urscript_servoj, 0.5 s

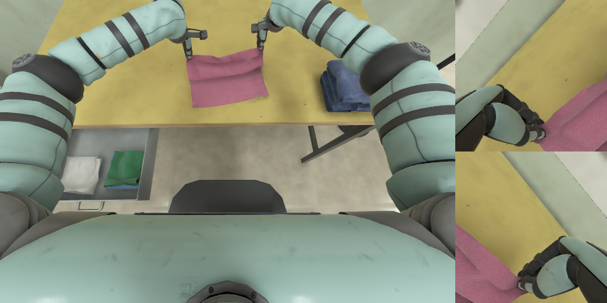R joints 80 35 -63 61 75 -68 57, 693 -125 899, -2 0 -100, 99 14 -2, 0, tips 13 32 105, 18 41 105, 4 38 105. L joints 76 40 -61 78 70 -86 88, 651 141 898, -2 0 -100, -99 -14 2, 0, tips 13 -31 105, 18 -41 105, 3 -38 105. Torso joints 227. Base. Head 0 63. Camera 129 0 1321, 32 0 -95, 0 -100 0
servoj([1.3979, 0.6190, -1.1051, 1.0677, 1.3146, -1.1940, 1.0022]) # right
rq_move(255) # right
set_thumb([0.013, 0.032, 0.105]) # right
set_index([0.018, 0.041, 0.105]) # right
set_middle([0.004, 0.038, 0.105]) # right
servoj([1.3194, 0.7036, -1.0690, 1.3610, 1.2180, -1.5036, 1.5426]) # left
rq_move(255) # left
set_thumb([0.013, -0.031, 0.105]) # left
set_index([0.018, -0.041, 0.105]) # left
set_middle([0.003, -0.038, 0.105]) # left
set_torso([0.227])
set_base([0.000, 0.000, 0.0000])
set_head([-0.0010, 1.1004])

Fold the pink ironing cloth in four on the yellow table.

servoj([1.3998, 0.6274, -1.1373, 1.0818, 1.3347, -1.1952, 1.0152]) # right
set_thumb([0.017, 0.067, 0.085]) # right
set_index([0.014, 0.018, 0.091]) # right
set_middle([0.005, 0.027, 0.098]) # right
servoj([1.3057, 0.7023, -1.0702, 1.3723, 1.2182, -1.5116, 1.5513]) # left
rq_move(254) # left
set_thumb([0.018, -0.069, 0.084]) # left
set_index([0.014, -0.017, 0.091]) # left
set_middle([0.005, -0.027, 0.098]) # left
set_torso([0.228])
set_head([-0.0018, 1.0986])
